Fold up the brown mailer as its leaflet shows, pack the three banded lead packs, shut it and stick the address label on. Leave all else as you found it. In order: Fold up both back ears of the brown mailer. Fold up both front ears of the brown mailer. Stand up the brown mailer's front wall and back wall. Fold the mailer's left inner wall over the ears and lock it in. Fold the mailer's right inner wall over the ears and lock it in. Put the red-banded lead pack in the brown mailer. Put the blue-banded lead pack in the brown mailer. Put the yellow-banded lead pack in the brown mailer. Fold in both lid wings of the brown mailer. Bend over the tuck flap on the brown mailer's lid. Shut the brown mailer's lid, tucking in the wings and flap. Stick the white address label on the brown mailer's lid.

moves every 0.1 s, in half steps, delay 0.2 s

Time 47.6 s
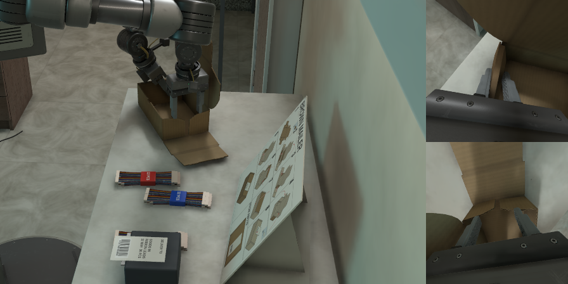C533 R488735649499600507409501458067e492640590 L472744701548585519540498408021e425649740

L501494509504498502492
L501496506504500502494
L502498503503500501495
L502498503500500500495
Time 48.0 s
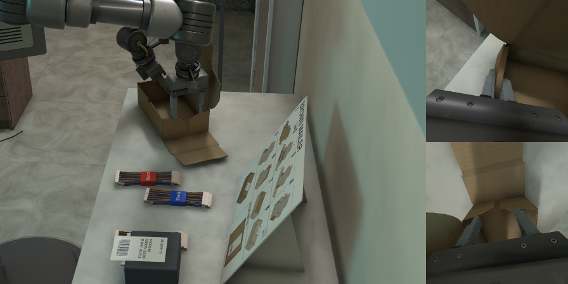C533 R488735649498600507409501458068e492640590 L472744703548586520540499408009e425648740

hold
hold
L502504503497500499509
L502508503
L502512503
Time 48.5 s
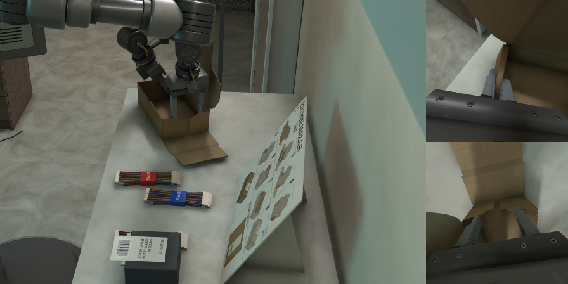C533 R488735649498600507409501458068e492640590 L472743703547586521540501408009e425648740

L502516503
L502522503
L501526502
L501528502501498502500
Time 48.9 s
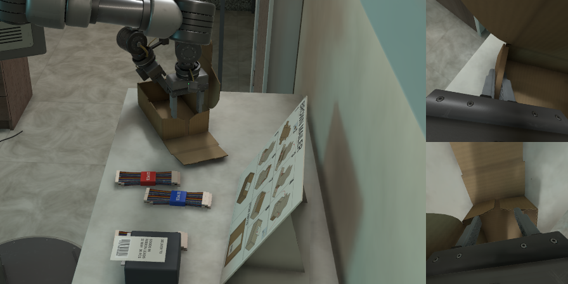C533 R488735649499600507409502458068e492640590 L472744703548586520540500408010e424649740

L501528502
L501528502
L502530503
L504532502
